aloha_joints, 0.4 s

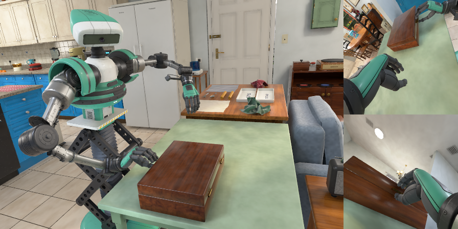R joints 28 63 -92 111 -89 -91 131, 397 -228 83, 96 -1 -28, 28 -1 96, 22, tips 15 28 125, 21 64 125, 4 65 126, -13 65 121, -27 66 110. L joints 91 74 -94 122 95 -48 -16, 425 173 169, -1 0 -100, -50 87 0, 26, tips 15 -27 125, 21 -68 125, 4 -68 125, -13 -68 122, -27 -70 110. Torso joints 270. Base. Camera 810 -987 564, -37 87 -32, 93 36 -9
[1.594, 1.289, -1.632, 2.121, 1.657, -0.846, -0.283, 0.27, 0.015, -0.027, 0.125, 0.021, -0.068, 0.125, 0.004, -0.068, 0.125, -0.013, -0.068, 0.122, -0.027, -0.070, 0.110, 0.492, 1.093, -1.605, 1.940, -1.554, -1.592, 2.294, 0.23, 0.015, 0.028, 0.125, 0.021, 0.064, 0.125, 0.004, 0.065, 0.126, -0.013, 0.065, 0.121, -0.027, 0.066, 0.110, 0.270, 0.000, 0.000, 0.000]

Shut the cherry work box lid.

[1.602, 1.325, -1.622, 2.165, 1.659, -0.860, -0.272, 0.73, 0.015, -0.004, 0.125, 0.021, -0.089, 0.125, 0.004, -0.089, 0.125, -0.013, -0.090, 0.122, -0.027, -0.089, 0.110, 0.456, 1.243, -1.630, 2.103, -1.573, -1.578, 2.280, 0.73, 0.015, 0.004, 0.124, 0.021, 0.090, 0.126, 0.004, 0.090, 0.126, -0.013, 0.088, 0.122, -0.027, 0.088, 0.109, 0.270, 0.000, 0.000, 0.000]
